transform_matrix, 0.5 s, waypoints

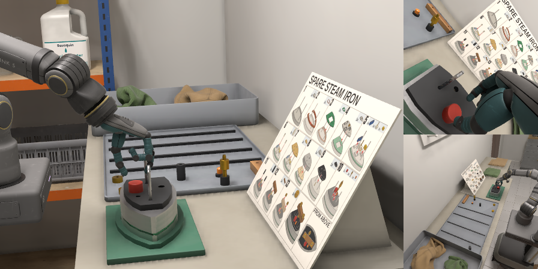R 386 -316 122, 2 -5 -100, 100 0 2, 18, tips 13 18 104, 13 61 105, 5 36 62. Base. Camera 355 -1471 467, 13 96 -24, 99 -15 -4
matrix: -0.001 1.000 0.021 0.386 0.999 0.002 -0.049 -0.316 -0.049 0.021 -0.999 0.122; gripper: 0.018; thumb: 0.013 0.018 0.104; index: 0.013 0.061 0.105; middle: 0.005 0.036 0.062
base: 0.000 0.000 0.000

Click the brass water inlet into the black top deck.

matrix: -0.001 1.000 0.015 0.453 1.000 0.001 -0.030 -0.250 -0.030 0.014 -0.999 0.166; gripper: 0.021; thumb: 0.013 0.016 0.105; index: 0.013 0.062 0.105; middle: 0.005 0.036 0.063
